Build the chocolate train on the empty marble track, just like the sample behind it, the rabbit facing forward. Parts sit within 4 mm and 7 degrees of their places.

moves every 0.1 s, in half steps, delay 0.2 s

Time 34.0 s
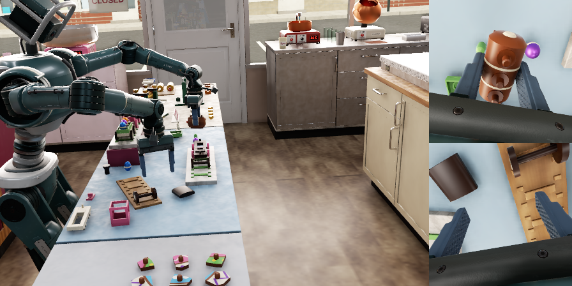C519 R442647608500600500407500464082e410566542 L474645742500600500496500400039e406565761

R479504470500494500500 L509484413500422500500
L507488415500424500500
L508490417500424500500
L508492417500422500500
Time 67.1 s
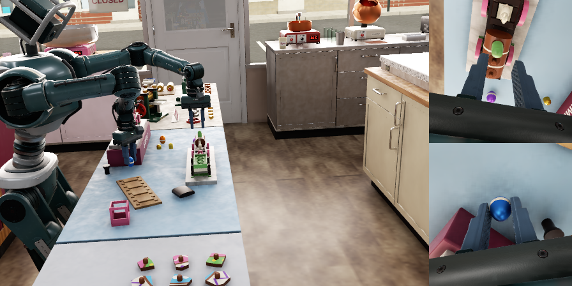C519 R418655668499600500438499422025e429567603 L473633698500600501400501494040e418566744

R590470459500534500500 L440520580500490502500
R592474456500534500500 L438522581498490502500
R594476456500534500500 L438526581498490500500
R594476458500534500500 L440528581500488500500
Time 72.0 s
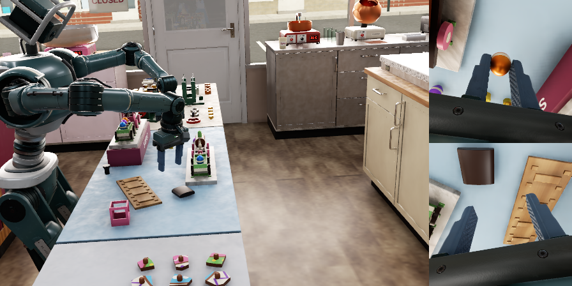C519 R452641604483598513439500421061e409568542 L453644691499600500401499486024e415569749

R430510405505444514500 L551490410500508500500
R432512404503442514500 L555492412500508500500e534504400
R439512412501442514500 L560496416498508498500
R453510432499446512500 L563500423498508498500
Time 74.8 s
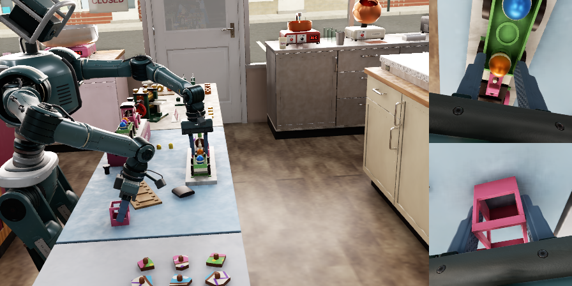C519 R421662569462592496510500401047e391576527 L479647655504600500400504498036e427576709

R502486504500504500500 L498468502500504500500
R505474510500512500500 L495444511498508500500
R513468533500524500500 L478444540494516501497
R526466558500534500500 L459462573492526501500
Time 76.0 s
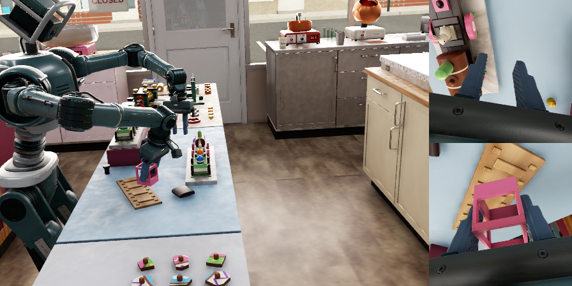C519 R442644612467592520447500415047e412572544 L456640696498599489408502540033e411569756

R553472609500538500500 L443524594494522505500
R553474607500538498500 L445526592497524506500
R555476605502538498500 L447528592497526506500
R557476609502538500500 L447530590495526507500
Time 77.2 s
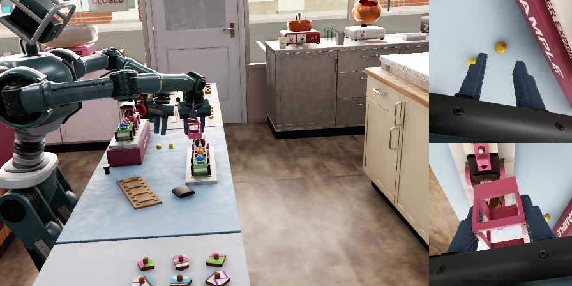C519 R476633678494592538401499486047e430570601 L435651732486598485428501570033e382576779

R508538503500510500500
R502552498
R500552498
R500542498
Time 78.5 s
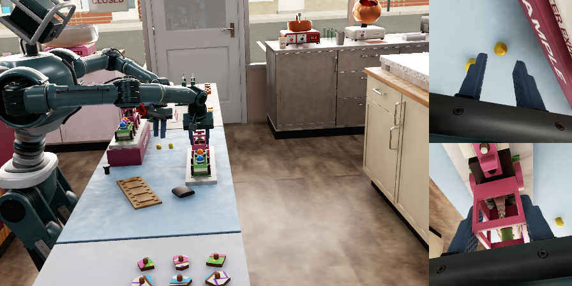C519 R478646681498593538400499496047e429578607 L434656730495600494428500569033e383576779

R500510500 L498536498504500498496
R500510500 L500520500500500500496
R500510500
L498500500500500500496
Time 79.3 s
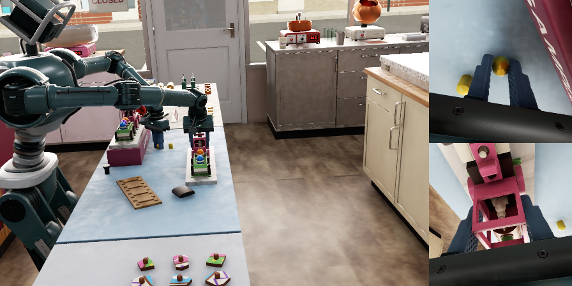C519 R478649682498593538400499496047e429579607 L433665729500600500428501569019e384579778

hold
L500500500500500500496
hold
R500496500 L502496500500498500500
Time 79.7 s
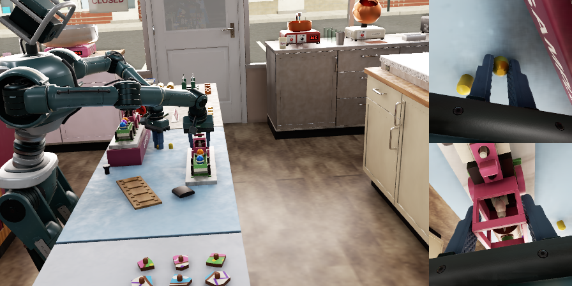C519 R478649682498593538400499496058e429579607 L433665729500600500428501569018e384579778

R500470500 L511474493500490500500
R500444500 L524450481500482500500
R500438498 L545438465500474500500
R498448496500500500512 L564436453500468500500
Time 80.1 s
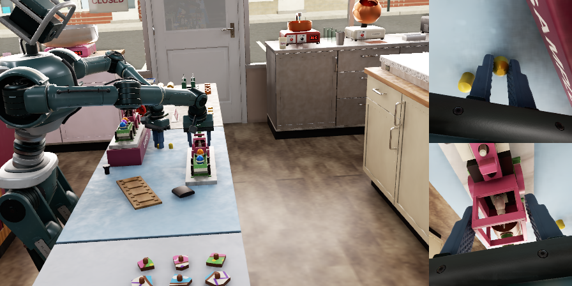C519 R478643682498593538400499496058e429576606 L435660728500600499423501564018e386578777

R499466488500498500500 L575438446500466500500
R497482474498494500500 L577442444500466500500e567474449
R490492445496488500500 L579446442500466500500e567474443
R485496415494482499500 L580448440500466500500e564478437
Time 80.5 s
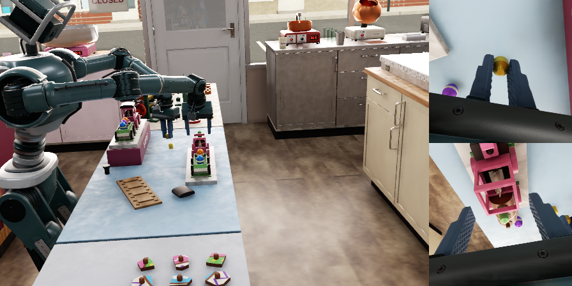C519 R477635679497593537400499494070e430570602 L450647717500600499410500543018e399573769

R484502397494478499500 L580454440500466498500
R483508393492476499500 L582458439500466498500
R481512391492478499500 L579470444500464500500
R481514391492478499500e484486423 L571484447500464500500
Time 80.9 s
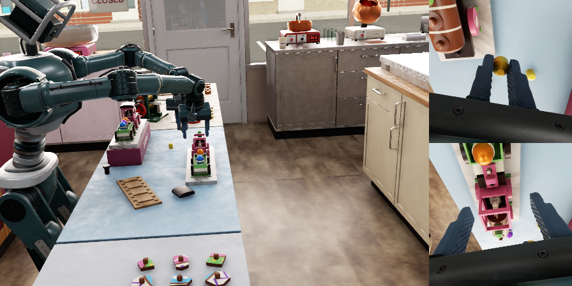C519 R474635658493595532402500479070e429567585 L468637704500600499402500519018e412570754

R483516391492476499500 L545508465502474498500
R483520395492476499500 L521526486502484498500
R483524395492478499500 L508522499
R483530395494478499500
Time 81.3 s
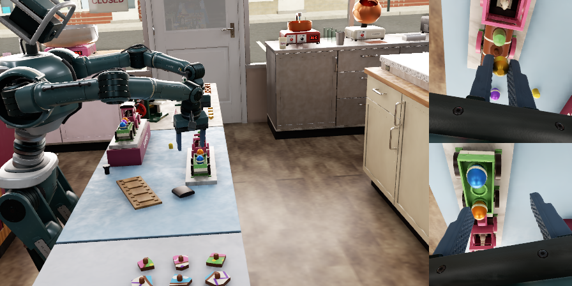C519 R471638638490596526406500465070e425566568 L478636696500600500400500500018e420571742

R484538399494480497500
R487544409494482497500
R492542439496486498500
R495536466498492500500
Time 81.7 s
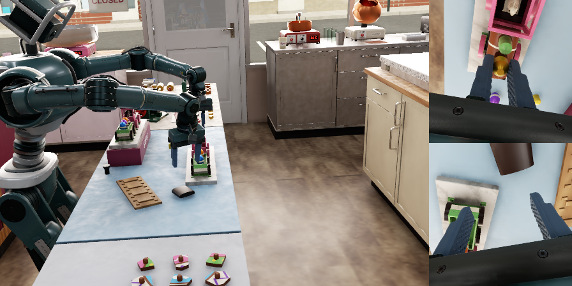C519 R467645616489597520413500450070e420568555 L479638696500600500400500498018e420571741

R499522486
hold
hold
hold
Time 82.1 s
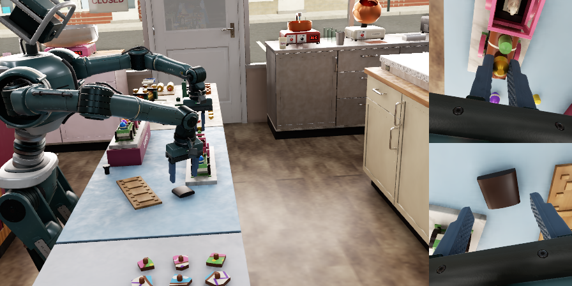C519 R466651609488598518416500446070e419571554 L479638696500600500400500498018e420571741

hold
R498520504 L500504500
R495542509498500500500 L500506498
R493556509 L500510498
R495552511500500500496 L500514500
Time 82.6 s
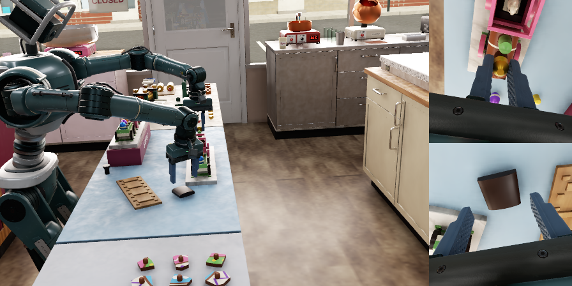C519 R466656610488598518416499446070e419573555 L478639696500600500400500498018e420572741

R495542509 L500514502
R497530506500500498496 L500512500
R498514502500500498496 L500508500
R500504500500500500496
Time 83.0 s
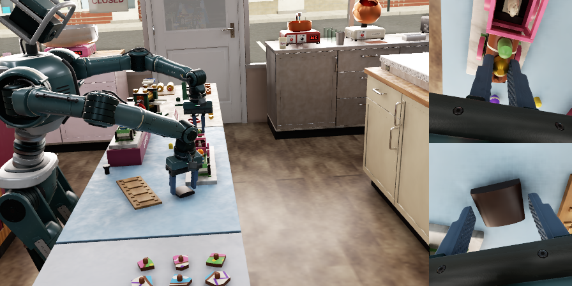C519 R465665611488598518416499446064e421578557 L478641696500600500400500498018e420573741

R500500500500500500496 L500500500
R500500500500500500496
R500498500500500500496
R500498500500500500496
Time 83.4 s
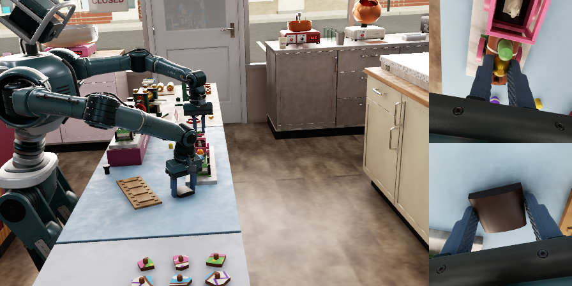C519 R464666612488598517416500446056e421578557 L478642696500600500400500498018e420573741

L500500500500500500512
R502500500500500500496
hold
R500500500
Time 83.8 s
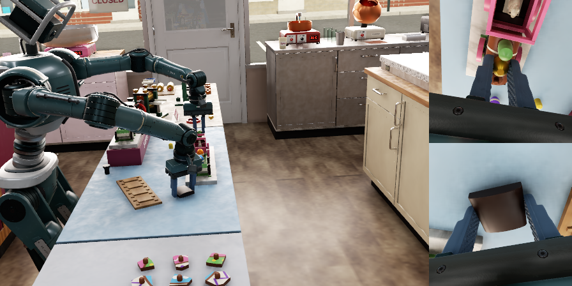C519 R465666612488598517416499446055e421578557 L478642696500600500400500498026e420573741

L500494500
L498470500498502500500
R498494500 L496446498498506500512
R491474507 L483442494498514500500
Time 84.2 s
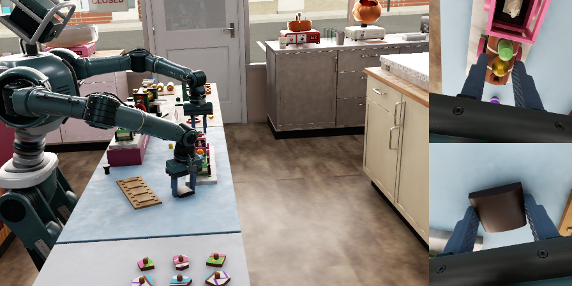C519 R465666612488598517416499446055e421578557 L478641696500600500400500498030e420572742

R484452516500502500500 L467452487496522500500
R482438542500508500500 L448466481494528501500
R483434566500514500500e510458521 L431478475494534501500
R490438583500516502500e518460540 L421490472494536501500
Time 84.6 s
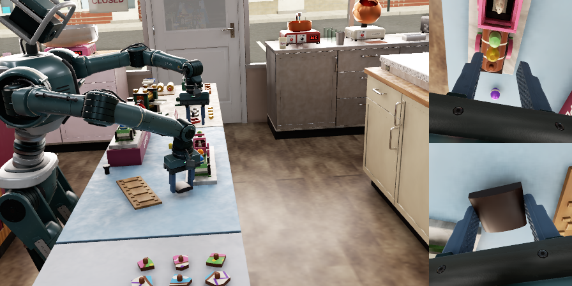C519 R462659614489598518415500447055e420573556 L473629694500600497401500511042e417567746

R497446589500518502500 L414500468494536503500e481490528
R504454594500520500500 L408508467494536505500
R510458596500520500500 L406512467494536505500
R514462597502520500500 L404520468494536505500
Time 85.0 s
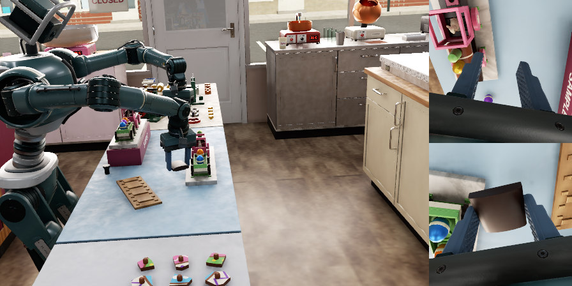C519 R461646632490598518409499459055e425565567 L456628687498600493407501537042e413566753

R518464597502520500500 L404524466494536505500
R522468596500522500500 L402526464494536505500
R524472598500522500500 L402528466496536504500
R528476598500522498500 L402530468496536504500
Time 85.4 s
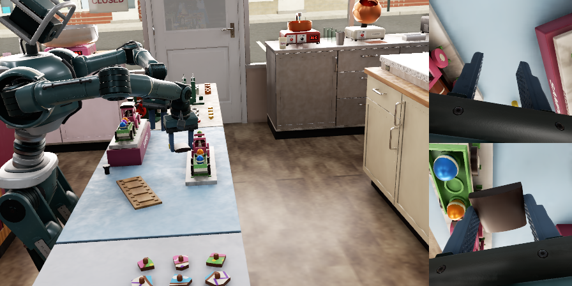C519 R465637655493598520403498475055e429563584 L432633679493599490422501563042e411569755

R534480593500520498500 L404534468494534505500e511514487
R543486586502520500500 L408536469494534505500
R548496574502518500500 L411538471497536506500
R538510542 L417538472497536506500
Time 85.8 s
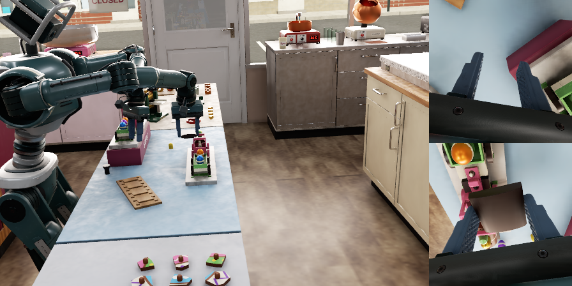C519 R472633676497598520400498491055e429565606 L411640672488599490442501581042e414572752

R526520515500504498500 L423538474497536506500
R514516499 L442536480498534504500
L461532488498528504500
L481518494498516504500
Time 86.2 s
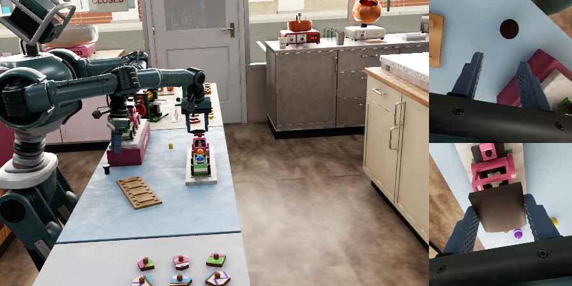C519 R477635682498598521400499496055e427571617 L396647667482598492463501593042e419579744

L494506499
L500500500500500500500
hold
R500500500 L500504500
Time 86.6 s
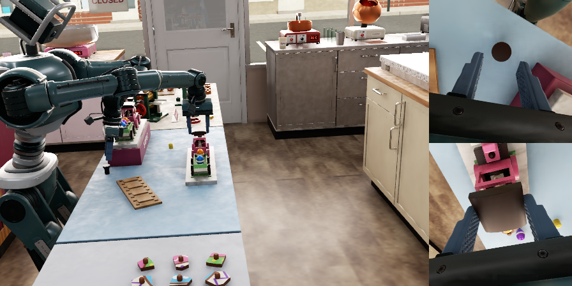C519 R478636682498598521400499496055e427571616 L392651666479598493472501596042e419581742

R500502500 L496526498
R500504500 L490548499500500498496
R500508500 L490548499
R500512500 L492538499e501516490
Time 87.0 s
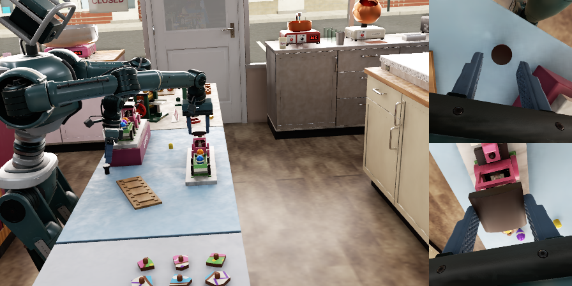C519 R478636682498598521400499496055e427571616 L391656666480598493472501596042e419585741

R500512500 L496522498500500500496e501506492
R500510500
R500506500 L500500500500500500496
R500502500
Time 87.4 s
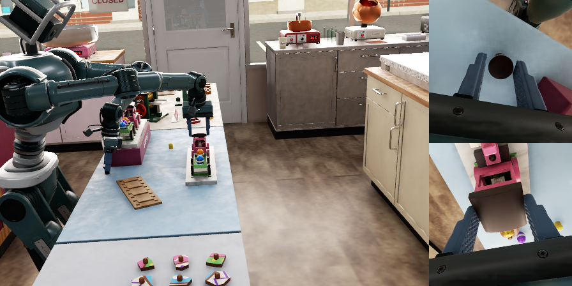C519 R478639682498598521400499496055e427572617 L390661666480598493472501596031e420587740

L500498500500500500496
hold
R500500500500500500511 L500500500500500500496
hold
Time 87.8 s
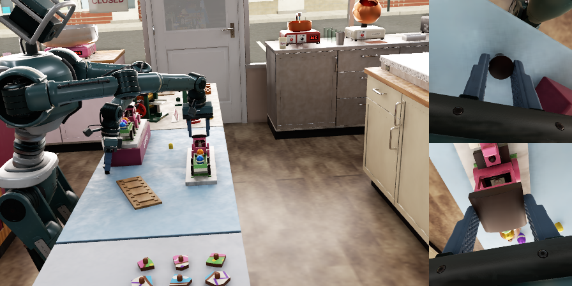C519 R478639682498598521400499496055e427572617 L390661666480598493472501596027e420587740

L498500500500500500496
hold
R500496500 L500500500
R500478500
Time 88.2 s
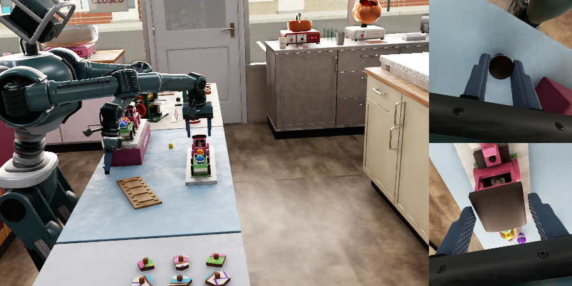C519 R478639682498598521400499496066e427572617 L390661666480598493472501596026e419587740

R500460498500500500540 L502496498500498500500
R495462490498500500540 L513480493500492500500
R488472477498500500540 L529464487500482500500
R475474450496500500535 L554456493500472500500
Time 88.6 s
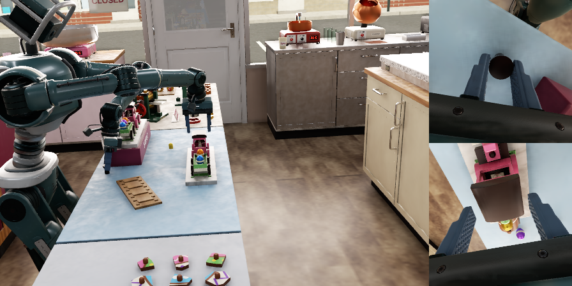C519 R477633681498598520400499496074e427568615 L391659665480598493470501595026e420586740

R462468425494500501500 L575454502500466500500
R453466412492500501500 L588454513500464500500
R451468411490500501500 L593456521500464500500
R450472409490500501500 L595458527500464500500
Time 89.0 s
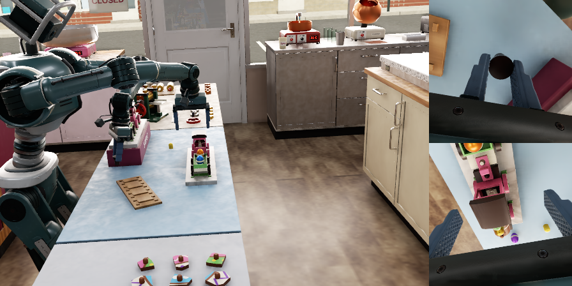C519 R470626667499599516400499496110e429558597 L406650665482598488448501586026e418580745

R450474407490500501500 L596458530502466500500
R450476407490500501500 L594460533502468500500
R450476407490500501500e485480453 L594462537500466500500e488476517
R450478407492500501500e460466422 L594466539500466498500
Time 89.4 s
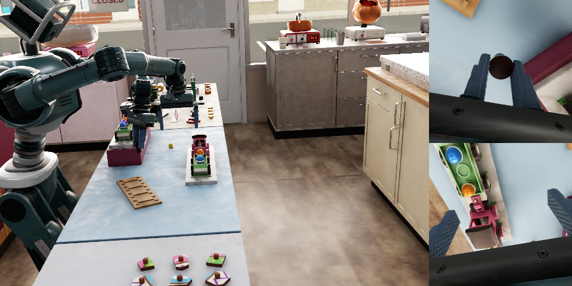C519 R458620644499600508400499496109e424549578 L429639673486598484426500567026e414575752

R450478405492500499500 L595466541500466498500
R450480405492500501500 L593466541500466500500
R455486412490500501500 L593470543500466500500
R469492437 L593474547502466500500
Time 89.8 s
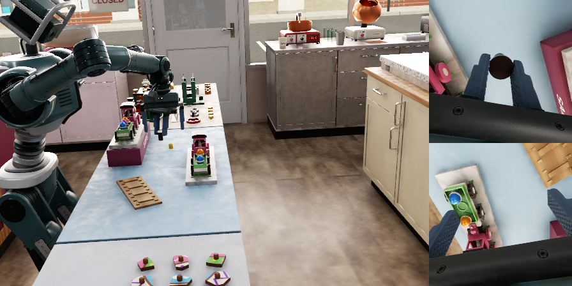C519 R449616627500600503400500496109e414543560 L447633680490598481413500549026e412571754

R480496462496500500500 L591478549502464498500
R492500483 L588484551500464498500
R500500496498500502500 L580492552500464500500
R500500500 L568506553502464500500
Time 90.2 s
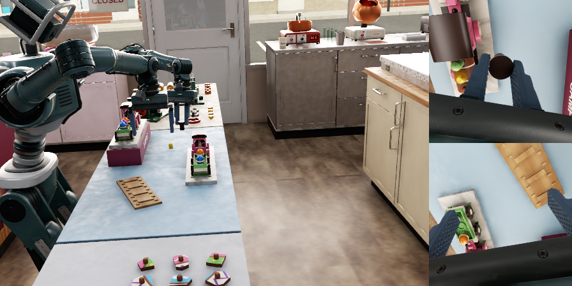C519 R444614617500600500400500496109e409542552 L467628691495598479403500524026e413570752

L551518551502466498500
L528528537500476498500
L508532521500486500500
L501522508
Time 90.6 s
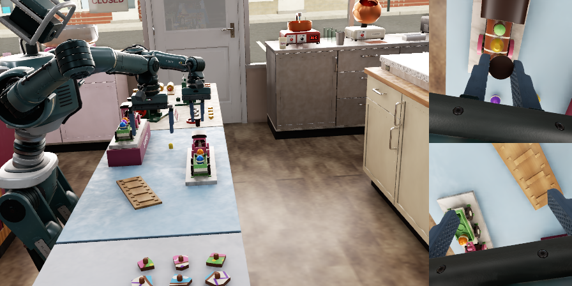C519 R444614617499600500400499496109e409542553 L478632702500598479400500500026e414572752

hold
L500500500
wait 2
L500502500
L500506500
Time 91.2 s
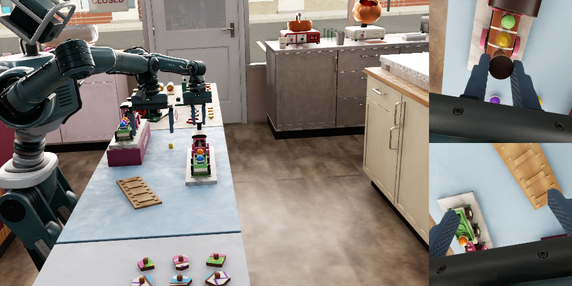C519 R444614617499600500400499496109e409542553 L478634702500598479400500498026e414573752

L500510500
L500514500
L500514500
L500512500
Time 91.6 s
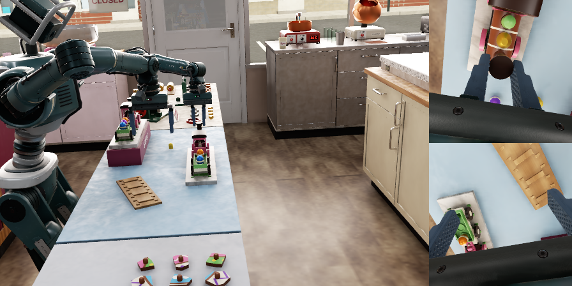C519 R444614617499600500400499496109e409542553 L478636702500598479400500498026e414574752

L500508500
hold
hold
L500500500500500500512
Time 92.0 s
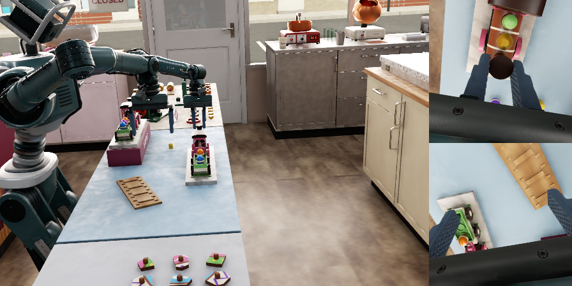C519 R444614617499600500400499496109e409542553 L478638702500598479400500498026e414575752

hold
hold
hold
L500496500
L498474500
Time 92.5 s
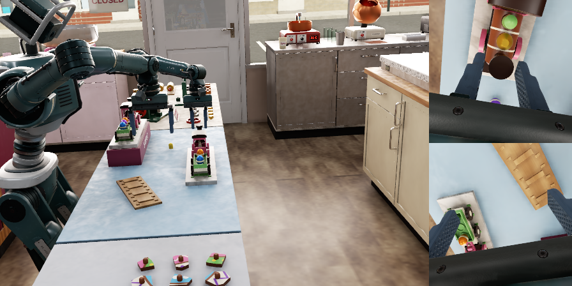C519 R444614617499600500400499496109e409542553 L478638702500598479400500498038e414575752

L492454505502502500496e493474509
L468462525506508499500e479470528
L441488548510512499500
L428514562512516499500
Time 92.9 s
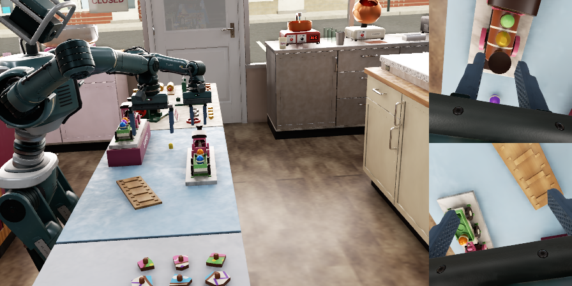C519 R444614617499600500400499496109e409542553 L475631704500598481400500501034e412571755

L428530560512516499500
L431540557512516501500
L431546557514516501497
L435552555512516499500
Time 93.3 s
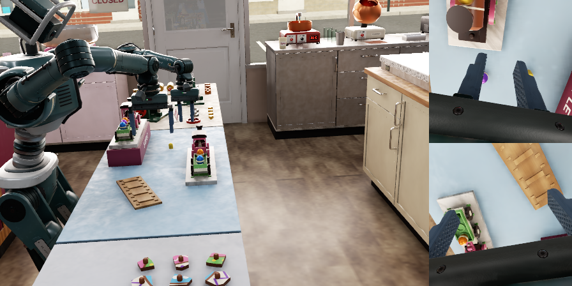C519 R444614617499600500400499496109e409542553 L460636717500600490401501512034e400571767

L441554548510514499500
L453552537508510499500
L470544525506506499500
L487526511
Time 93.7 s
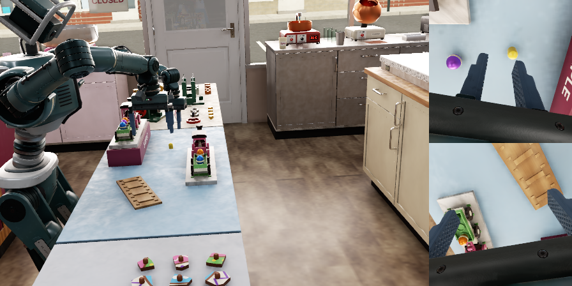C519 R444614617499600500400499496109e409542553 L448646727500600497402501522031e390575775

L496508504
hold
hold
L524498504500486500508
